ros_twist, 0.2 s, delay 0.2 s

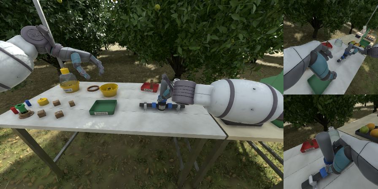R 794 -153 89, 52 44 -74, 65 -76 0, 49, tips 21 24 153, 34 93 155, 9 94 154. L 773 234 259, -37 -57 -74, -84 54 1, 60, tips 21 -18 153, 34 -98 154, 9 -98 154. Base. Head -1 30. Camera 271 -2 421, 86 -2 -51, -3 -100 0

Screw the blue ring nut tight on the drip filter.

right_twist: {linear: {x: -0.001, y: 0.003, z: 0.004}, angular: {x: -0.01, y: 0.00, z: -0.21}}
right_gripper: {position: 0.034}
right_thumb: {thumb_x: 0.000, thumb_y: 0.000, thumb_z: 0.000}
right_index: {index_x: 0.000, index_y: 0.000, index_z: 0.000}
right_middle: {middle_x: 0.000, middle_y: 0.000, middle_z: 0.000}
left_twist: {linear: {x: 0.000, y: 0.000, z: 0.000}, angular: {x: 0.00, y: 0.00, z: 0.00}}
left_gripper: {position: 0.060}
left_thumb: {thumb_x: 0.000, thumb_y: 0.000, thumb_z: 0.000}
left_index: {index_x: 0.000, index_y: 0.000, index_z: 0.000}
left_middle: {middle_x: 0.000, middle_y: 0.000, middle_z: 0.000}
cmd_vel: {linear: {x: 0.000, y: 0.000}, angular: {z: 0.00}}
head: {pan: 0.00, tilt: 0.00}
